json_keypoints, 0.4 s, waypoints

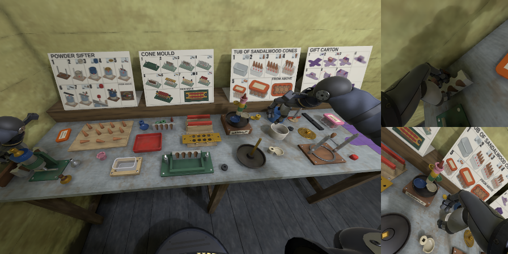R 524 -422 178, 0 0 -100, 100 -1 0, 28, tips 15 26 124, 24 68 125, 6 68 125, -10 40 66, -21 39 59. L 510 699 44, -8 0 -100, -2 -100 0, 19, tips 15 -28 124, 25 -61 126, 6 -64 126, -9 -40 61, -21 -40 55. Base. Camera 131 -8 551, 71 -7 -70, -10 -100 0
{"right": {"points": [523.7, -422.2, 298.1, 499.8, -421.7, 178.1, 547.4, -422.3, 178.0], "thumb": [14.6, 25.6, 124.2], "index": [23.8, 68.0, 125.4], "middle": [6.3, 68.4, 125.1], "ring": [-10.2, 40.3, 66.2], "little": [-21.4, 38.7, 59.4]}, "left": {"points": [519.9, 699.6, 163.8, 509.5, 679.7, 44.2, 510.2, 719.1, 44.1], "thumb": [15.2, -28.1, 124.2], "index": [25.1, -61.4, 125.7], "middle": [6.1, -63.7, 125.6], "ring": [-9.5, -40.3, 61.1], "little": [-20.5, -39.9, 54.7]}, "base": [0.0, 0.0, 0.000]}

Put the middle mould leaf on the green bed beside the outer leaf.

{"right": {"points": [523.4, -422.4, 298.2, 499.7, -421.8, 178.3, 546.9, -422.5, 178.2], "thumb": [14.0, 26.3, 124.2], "index": [23.9, 68.0, 125.4], "ring": [-10.2, 40.2, 66.3], "little": [-21.1, 38.5, 59.4]}, "left": {"points": [575.7, 668.6, 263.9, 564.8, 658.8, 144.3, 567.2, 680.6, 144.3], "thumb": [18.5, -57.4, 112.6], "index": [20.8, -46.2, 120.3], "middle": [5.0, -46.8, 117.5], "ring": [-9.9, -40.7, 57.4], "little": [-20.9, -40.6, 51.7]}}
